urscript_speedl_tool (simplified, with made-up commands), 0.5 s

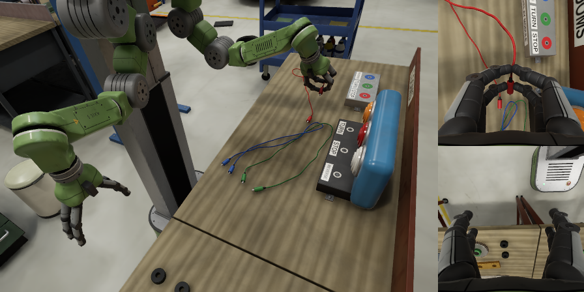R -350 527 350, 0 100 0, 49 0 87, 126, tips 18 -74 147, 18 74 147, -18 74 147, -18 -74 147. L 327 546 851, 45 87 21, 79 -28 -55, 0, tips 19 7 143, 18 -5 141, -18 -12 144, -18 11 144. Base. Camera 1513, -7 69 72, 99 11 0

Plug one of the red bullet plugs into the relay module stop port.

right: speedl(in_tool([-0.001, 0.000, 0.000, 0.00, 0.00, 0.00]), a=5)
right: rq_move(0)
right: set_thumb([0.000, 0.000, 0.000])
right: set_index([0.000, 0.000, 0.000])
right: set_middle([0.000, 0.000, 0.000])
right: set_ring([0.000, 0.000, 0.000])
left: speedl(in_tool([0.066, 0.084, 0.005, -0.48, 0.71, 0.46]), a=5)
left: rq_move(255)
left: set_thumb([0.000, 0.000, 0.000])
left: set_index([0.000, 0.000, 0.000])
left: set_middle([0.000, 0.000, 0.000])
left: set_ring([0.000, 0.000, 0.000])
set_base([0.000, 0.000, 0.000])
